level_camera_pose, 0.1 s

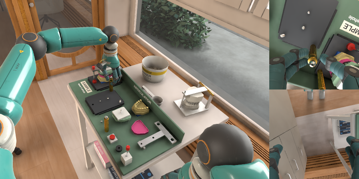R 146 473 161, 0 100 0, -40 0 91, 126, tips 0 -75 146, 12 74 147, -12 74 147. L -74 596 764, 0 100 0, -79 0 61, 22, tips 0 20 146, 12 -19 146, -12 -19 146. Camera 1553, 5 65 76, 100 -7 0
R536618290500600500460500591126t500500500i500500500m500500500 L482649441500600500421500561022t500500500i500500500m500500500

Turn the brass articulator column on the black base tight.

R536618290500600500459500591126 L481649441500600500401500514015t500495500i500505500m500505500
